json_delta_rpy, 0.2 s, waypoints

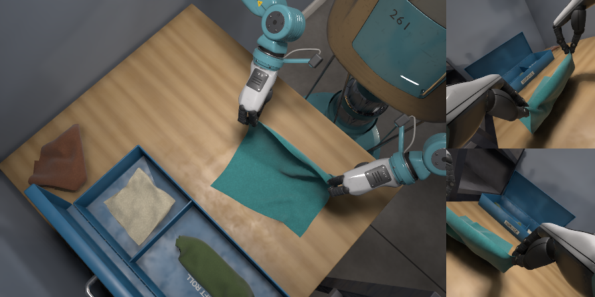R 406 -144 978, 16 16 -97, 98 13 18, 0, tips 14 39 125, 21 50 125, 5 47 125. L 387 82 967, 16 -26 -95, -92 30 -24, 0, tips 13 -39 125, 20 -50 125, 4 -49 126. Base. Camera 682 18 1773, -22 -20 -96, -69 72 1

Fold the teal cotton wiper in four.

{"right": {"position": {"x": -1.6, "y": 0.0, "z": 2.0}, "rotation": {"roll": 0.0, "pitch": 0.7, "yaw": 0.0}, "thumb": {"thumb_x": 1.9, "thumb_y": 16.5, "thumb_z": -5.6}, "index": {"index_x": -1.4, "index_y": -10.9, "index_z": -4.5}, "middle": {"middle_x": 0.3, "middle_y": -4.1, "middle_z": -1.8}}, "left": {"position": {"x": 0.2, "y": 0.5, "z": 0.1}, "thumb": {"thumb_x": 3.1, "thumb_y": -20.7, "thumb_z": -7.5}, "index": {"index_x": -0.3, "index_y": 12.5, "index_z": -4.7}, "middle": {"middle_x": 0.5, "middle_y": 7.0, "middle_z": -3.7}}, "base": {"forward": -0.2, "left": 0.2, "turn_left": 0.0}}
